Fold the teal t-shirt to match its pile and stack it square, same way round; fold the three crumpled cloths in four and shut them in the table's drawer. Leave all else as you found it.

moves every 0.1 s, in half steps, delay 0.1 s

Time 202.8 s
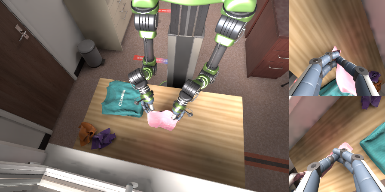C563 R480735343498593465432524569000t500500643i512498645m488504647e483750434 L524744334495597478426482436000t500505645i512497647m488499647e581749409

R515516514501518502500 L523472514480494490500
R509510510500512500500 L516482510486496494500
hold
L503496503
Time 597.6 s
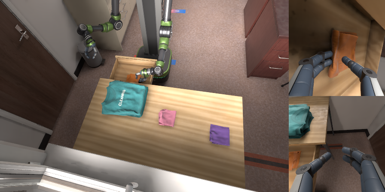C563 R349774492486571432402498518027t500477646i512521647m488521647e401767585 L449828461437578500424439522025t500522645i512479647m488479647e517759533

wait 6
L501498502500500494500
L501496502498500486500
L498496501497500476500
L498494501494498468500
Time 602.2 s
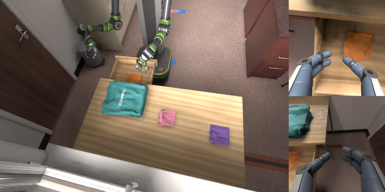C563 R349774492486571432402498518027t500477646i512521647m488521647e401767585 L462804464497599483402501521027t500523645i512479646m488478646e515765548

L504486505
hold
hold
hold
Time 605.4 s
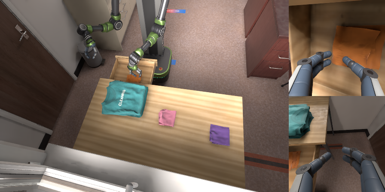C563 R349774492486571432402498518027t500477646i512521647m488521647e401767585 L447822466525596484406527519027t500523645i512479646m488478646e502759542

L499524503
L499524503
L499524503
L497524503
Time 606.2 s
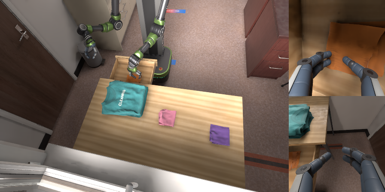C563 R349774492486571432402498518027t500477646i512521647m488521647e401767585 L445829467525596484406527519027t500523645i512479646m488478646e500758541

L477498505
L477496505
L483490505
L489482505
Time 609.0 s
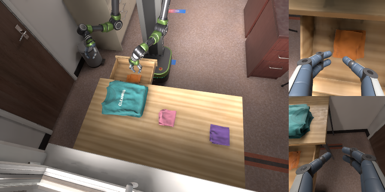C563 R349774492486571432402498518027t500477646i512521647m488521647e401767585 L448805468505598482402509520027t500523645i512479646m488478646e508763547

L506488500501500504500
hold
hold
hold
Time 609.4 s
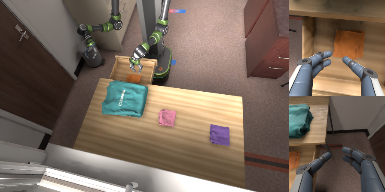C563 R349774492486571432402498518027t500477646i512521647m488521647e401767585 L449804468503598482402507520027t500523645i512479646m488478646e509763547

L500508500499500496500
L499518498500500494500
L497534497501498489500
L494544495500498485500
L492552496501498483500
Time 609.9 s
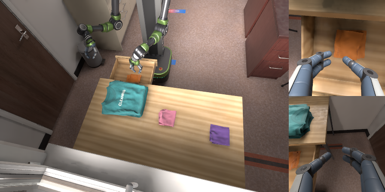C563 R349774492486571432402498518027t500477646i512521647m488521647e401767585 L449806467506598482403510520027t500523645i512479646m488478646e508763546

L494556495500498481500
L494556495500498481500
L494554495500500481500
L494546495502500485500
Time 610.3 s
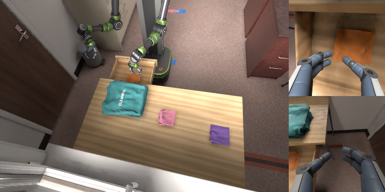C563 R349774492486571432402498518027t500477646i512521647m488521647e401767585 L447815466517597483404520519027t500523645i512479646m488478646e504761544

L496534495501500489500
L497520499500500494500
hold
hold
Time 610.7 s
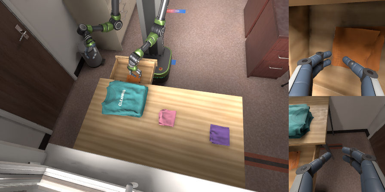C563 R349774492486571432402498518027t500477646i512521647m488521647e401767585 L447822465524596484406527519027t500523645i512479646m488478646e501759541

hold
L503502501
L503506501
L503512501
L501514502
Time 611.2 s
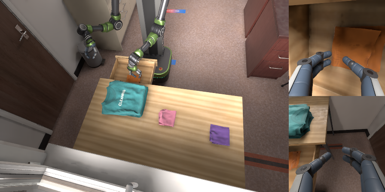C563 R349774492486571432402498518027t500477646i512521647m488521647e401767585 L447823466525596484406528519027t500523645i512479646m488478646e501759541

L501518502
L501518502
L501520502
L501518502
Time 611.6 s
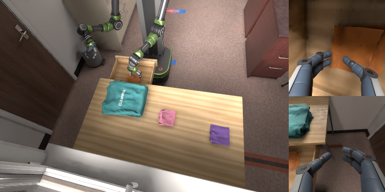C563 R349774492486571432402498518027t500477646i512521647m488521647e401767585 L446826466525596484406528519027t500523645i512479646m488478646e501759541

L499516503
L496512501
L490508503
L486504502
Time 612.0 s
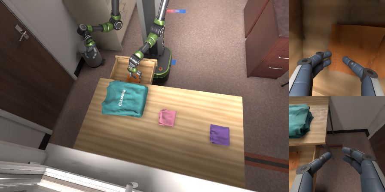C563 R349774492486571432402498518027t500477646i512521647m488521647e401767585 L446829466525596484406528519027t500523645i512479646m488478646e500758540

L482500503
L480498504
L481498506
L482498503
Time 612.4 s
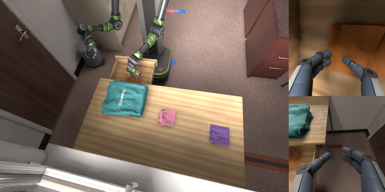C563 R349774492486571432402498518027t500477646i512521647m488521647e401767585 L443830466525596484406528519027t500522645i512479646m488478646e498757539

L484498503500498500500
L488498502
hold
hold
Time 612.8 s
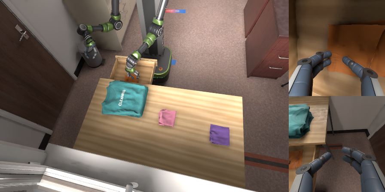C563 R349774492486571432402498518027t500477646i512521647m488521647e401767585 L440829466525595484406528519027t500522645i512479646m488478646e496756539

hold
Lt500501501
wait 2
L502500499498500501500
L503500497496502501500
L505500490492502502500
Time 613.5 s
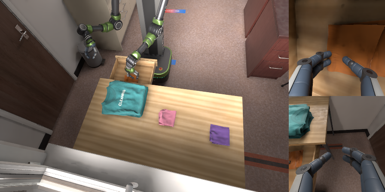C563 R349774492486571432402498518027t500477646i512521647m488521647e401767585 L440829466525595484406528518027t500523646i512479646m488478646e496756539

L506500486490502503500t500501500
L507500481489502504500
L507500481489502504500
L507500483488502502500
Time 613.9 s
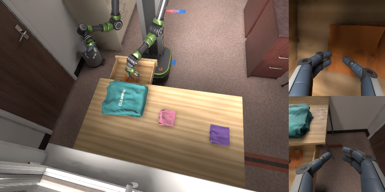C563 R349774492486571432402498518027t500477646i512521647m488521647e401767585 L440829464523595478405527518027t500523646i512479646m488478646e497757539

L507500483488502502500
L508500485490502501500
L507500489492502502500
L504500492
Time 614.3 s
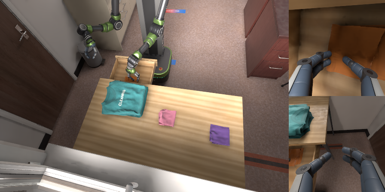C563 R349774492486571432402498518027t500477646i512521647m488521647e401767585 L441829461522594472405527518027t500523646i512479646m488478646e498758540

hold
hold
hold
L503484501
L503468503500498500500
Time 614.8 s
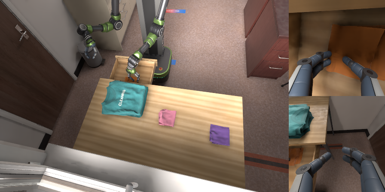C563 R349774492486571432402498518027t500477646i512521647m488521647e401767585 L441830460521593471405527518027t500523646i512479646m488478646e499758540

L511446507499498503500
L516430512500500506500
L528422516502500512500t500499499
L535420518503502516500
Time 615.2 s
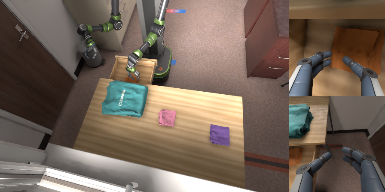C563 R349774492486571432402498518027t500477646i512521647m488521647e401767585 L442823461520594471405526517028t500523646i512479646m488478646e501759542

L542422520503502518500
L541422518503502518500
L543422516505502517500
L542422514504502513500
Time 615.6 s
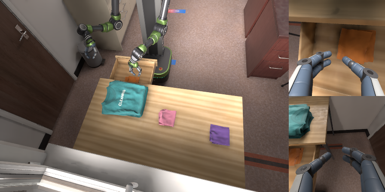C563 R349774492486571432402498518027t500477646i512521647m488521647e401767585 L448810464510596472403516519027t500522645i512479646m488478646e507763547

L545422509504502511500
L544424507502502508500
L545422505502500508500
L545424505502500506500
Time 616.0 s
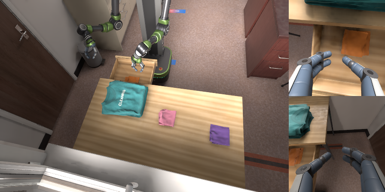C563 R349774492486571432402498518027t500477646i512521647m488521647e401767585 L455797465503597474402508520027t500522645i512479646m488478646e512765549

L545422505502500506500
L545422505502500506500
L545422503502500508500
L543426503
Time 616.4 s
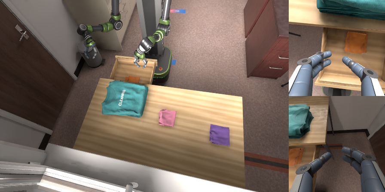C563 R349774492486571432402498518027t500477646i512521647m488521647e401767585 L462784466499597475402504520027t500522645i512479646m488478646e514765548

L537436503502502506500
L530448503
L520468502
hold
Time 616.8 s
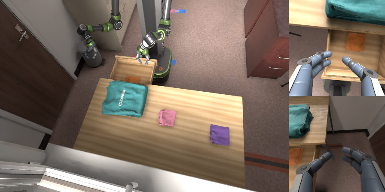C563 R349774492486571432402498518027t500477646i512521647m488521647e401767585 L468773466496597476402501521027t500522645i512479646m488478646e515764545

hold
hold
hold
B501501500
B502505500
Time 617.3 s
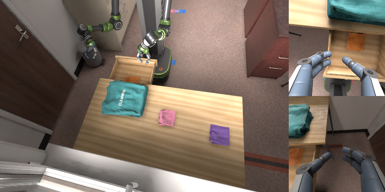C563 R349774492486571432402498518027t500477646i512521647m488521647e401767585 L469771466496597476402501521027t500522645i512479646m488478646e515763544

B505510500
L504500501 B508516500
R506496500 L506500500501500502500 B511521500
B514527500
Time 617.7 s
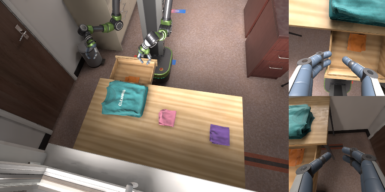C563 R352774490486571431402498518027t500477646i512521647m488521647e404767583 L472771464496597476402501521027t500522645i512479646m488478646e518763541

B517532500
B519537500
B521541500
B523545499
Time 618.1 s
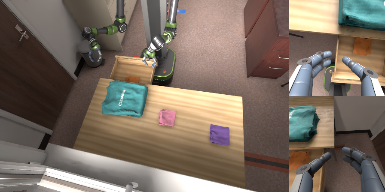C563 R363774480486571432402498518027t500477646i512521647m488521647e414767574 L483771455495597476402500521027t500522645i512479646m488478646e529763532

B526550499
B528554500
B529557500
B531560500
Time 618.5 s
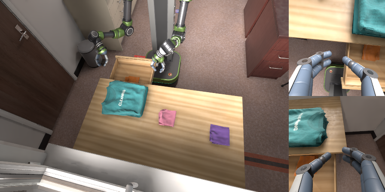C563 R380774467486571431402498519027t500477646i512521647m488521647e432767559 L500771441495597476402500521027t500522645i512479646m488478646e546763518

B532563500
B534565500
B534567499
B536568499
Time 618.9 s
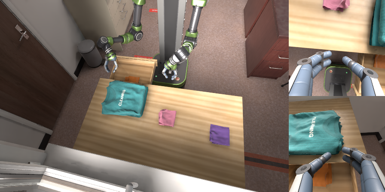C563 R402774448486571432402498519027t500477646i512521647m488521647e454767541 L522771423495597476402500521027t500522645i512479646m488478646e568763500

B536569500
B536570500
B536570500
B536570500
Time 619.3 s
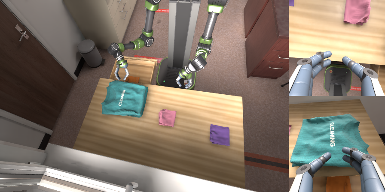C563 R426774428486572432402498519027t500477646i512521647m488521647e478767521 L546771402495597476402500521027t500522645i512479646m488478646e592763479

B535569500
B534568500
B534566499
B533564500
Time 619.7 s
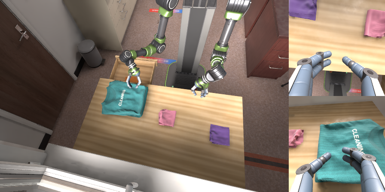C563 R451774408485572432402498519027t500477646i512521647m488521647e502767501 L571771382495597476402500521027t500522645i512479646m488478646e617763459

B532561500
B530558500
B529555499
B527551499
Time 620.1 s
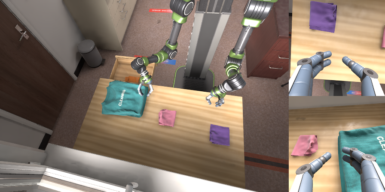C563 R473774389485572432402498519027t500477646i512521647m488521647e524767482 L592771363495597476402500521027t500522645i512479646m488478646e639763441

B525547500
B522543500
B519539500
B517534500
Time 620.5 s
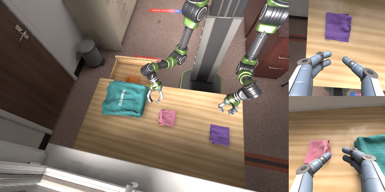C563 R490774375485572432402498519027t500477646i512521647m488521647e541767468 L609771349495597476402500522027t500522645i512479646m488478646e656763426

B515529500
B512524500
B509518500
B507512500
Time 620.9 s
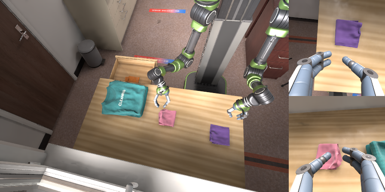C563 R501774366485572432402498519027t500477646i512521647m488521647e552767459 L620771340495597476402500522027t500522645i512479646m488478646e666764417

B504507500
hold
hold
hold
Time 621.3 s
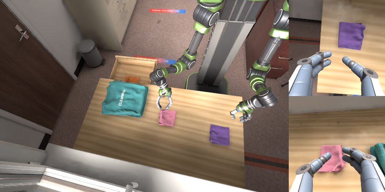C563 R504774363485572432402498519027t500477646i512521647m488521647e555767457 L623771337495597476402500522027t500522645i512479646m488478646e669764415

hold
hold
hold
hold
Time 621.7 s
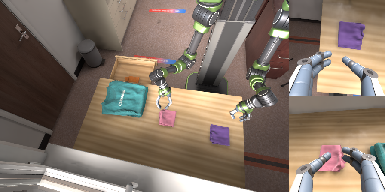C563 R503774364485571432402498519027t500477646i512521647m488521647e555767457 L623771338495597476402500522027t500522645i512479646m488478646e669763415

hold
L494506496503500503500
L485516486506500506500
L473528475511502509500
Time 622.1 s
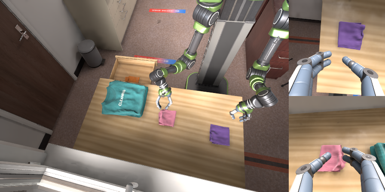C563 R503774364485571432402498519027t500477646i512521647m488521647e555767457 L622772337494597477402499522027t500522645i512479646m488478646e669763415

L464538465514502512500
L458544461516502516500
L456546460516502518500
L456546460516502518500
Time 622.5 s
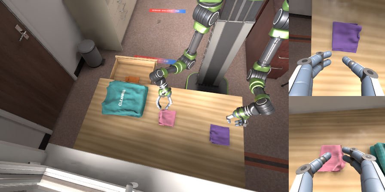C563 R503774364485572432402498519027t500477646i512521647m488521647e555767457 L616778331487598485403491522027t500522645i512479646m488478646e668761410

L456546460518502517500
L458550459518502517500
L460552460518502517500
L465558463516502518500
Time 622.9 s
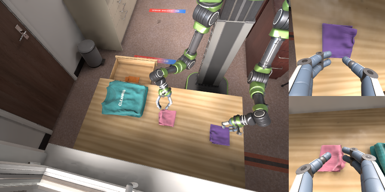C563 R503774364485571432402498519027t500477646i512521647m488521647e555767457 L608786325478597496405479522027t500522645i512479646m488478646e666757403

L471560467516502518500
L479554475513502515500
L488542481510500512500
L494524489
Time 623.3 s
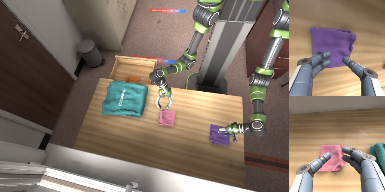C563 R503774364485571432402498519027t500477646i512521647m488521647e555767457 L603796319469595506407468521027t500522645i512479646m488478646e664752395

hold
L500502500501500502500
hold
hold
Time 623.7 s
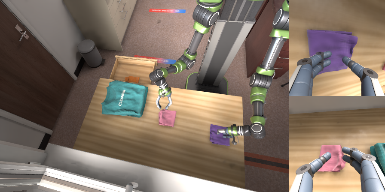C563 R503774364485571432402498519027t500477646i512521647m488521647e555767457 L602798318467594507408466520027t500522645i512479646m488478646e664750393

hold
L503502501
L503506501
L501510504
L501512504
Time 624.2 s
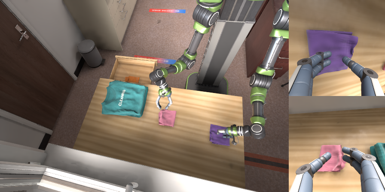C563 R503774364485571432402498519027t500477646i512521647m488521647e555767457 L602799318467594507408466520027t500522645i512479646m488478646e664750393

L501514504
L503516501
L503514501
L503510501
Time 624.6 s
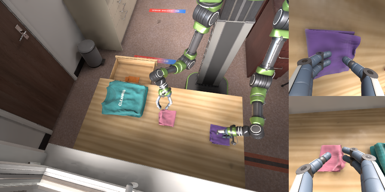C563 R503774364485571432402498519027t500477646i512521647m488521647e555767457 L602802318467594507408466520027t500522645i512479646m488478646e664750393

hold
hold
L501500502t500501501
Lm500500501
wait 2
L507500502i500499501
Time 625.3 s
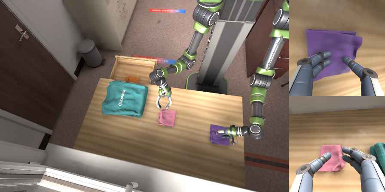C563 R503774364485571432402498519027t500477646i512521647m488521647e555767457 L602803318467594507408466520027t500523646i512479646m488479647e664750393

L513500502m500499500
L525500505
L533500504
L539500504
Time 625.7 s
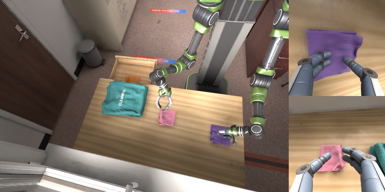C563 R503774364485571432402498519027t500477646i512521647m488521647e555767457 L604803319467594507408466520027t500523646i512479647m488480646e665751393

L541500504m500498501
L541500504m500497501
L540500506i500497501
L540500506500502500500
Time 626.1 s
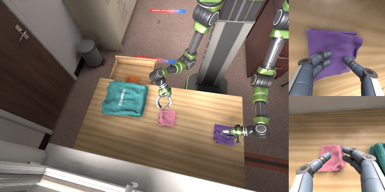C563 R503774364485571432402498519027t500477646i512521647m488521647e555767457 L610803319466594507408466520027t500523646i512480647m488479647e668752395

L540500506
L539500504
L539500504m500497501
L539500504i500497500
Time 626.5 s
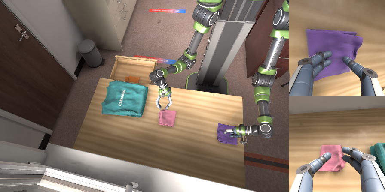C563 R503774364485571432402498519027t500477646i512521647m488521647e555767457 L617803320467594507408466521027t500523646i512479647m488479647e670754396

L539500504i500496500
L539500504m500497500
L541500504
L540502506
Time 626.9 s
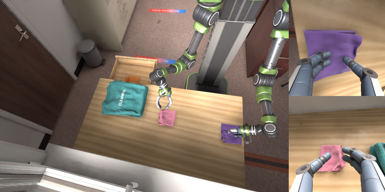C563 R503774364485571432402498519027t500477646i512521647m488521647e555767457 L623803320466594507408466520028t500523646i512478646m488479647e673755398

L540502506m500497501
L539500504i500498501
L539500504
L539502504
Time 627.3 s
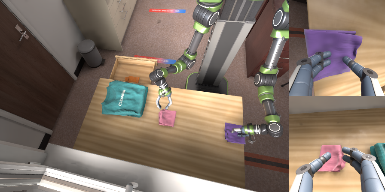C563 R503774364485571432402498519027t500477646i512521647m488521647e555767457 L629803321467594507408466521028t500523646i512478646m488478646e675756399

L539502504
L533502504i500498501
L527500504
L516500503
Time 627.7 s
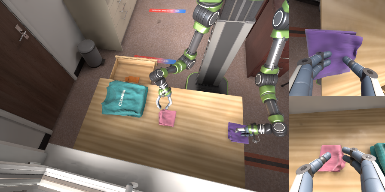C563 R503774364485571432402498519027t500477646i512521647m488521647e555767457 L635803321466594507408466521027t500523646i512479646m488479646e678757400

hold
hold
L503502501
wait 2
L503494501t500508500i500488501m500488501
L504486501t500516500i500477500m500477500
